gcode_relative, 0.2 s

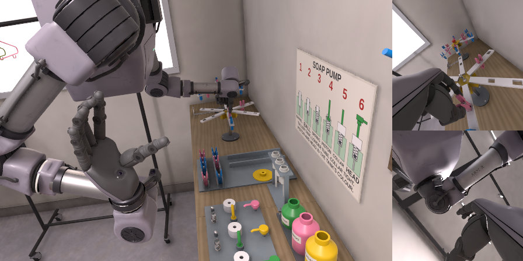R 70 -301 586, 60 -28 75, -75 12 65, 96, tips 15 -12 123, 26 105 124, 5 106 125, -16 106 122, -40 102 103. L 325 597 209, 0 0 -100, 22 -97 0, 9, tips 14 -29 124, 22 -62 126, 5 -44 63, -12 -43 56, -28 -40 51. Base. Camera 177 -692 747, -2 90 -44, 99 -5 -14

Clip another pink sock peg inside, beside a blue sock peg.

T2 G91 G1 X-0.4 Y-0.4 Z-5.3 A0.0 B0.0 C0.0 S0.0
